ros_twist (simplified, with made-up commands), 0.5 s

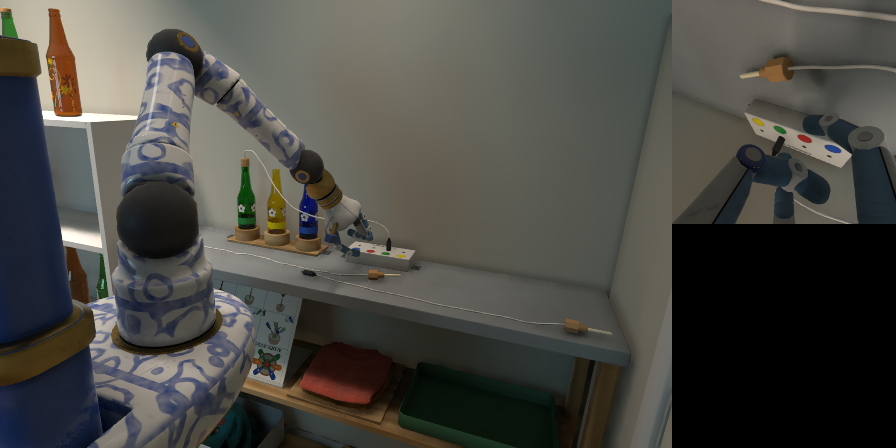R 559 -151 75, 46 -42 -78, 53 84 -13, 41, tips 0 28 102, 25 15 146, -25 14 146. Base. Camera -408 -462 424, 89 36 -28, 38 -92 2

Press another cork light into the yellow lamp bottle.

twist: {linear: {x: -0.049, y: 0.019, z: 0.005}, angular: {x: -0.67, y: 0.65, z: 0.58}}
gripper: {position: 0.041}
thumb: {thumb_x: 0.000, thumb_y: 0.000, thumb_z: 0.000}
index: {index_x: 0.000, index_y: 0.000, index_z: 0.000}
middle: {middle_x: 0.000, middle_y: 0.000, middle_z: 0.000}
cmd_vel: {linear: {x: 0.000, y: 0.000}, angular: {z: 0.000}}
